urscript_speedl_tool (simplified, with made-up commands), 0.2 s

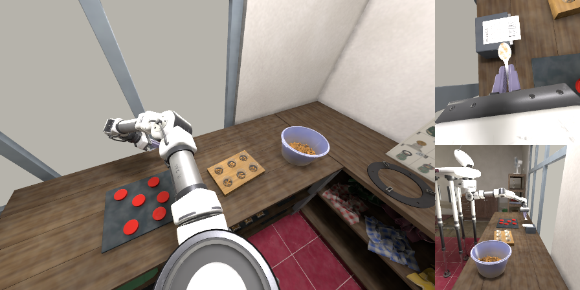R -315 559 550, 53 78 32, 52 -1 -86, 6. Base. Head -1 45. Camera 1456, 0 71 70, 100 0 0

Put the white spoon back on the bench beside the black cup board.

speedl(in_tool([0.000, 0.000, 0.000, 0.00, 0.00, 0.00]), a=5)
rq_move(245)
set_base([-0.050, 0.180, 0.00])
set_head([0.00, 0.00])
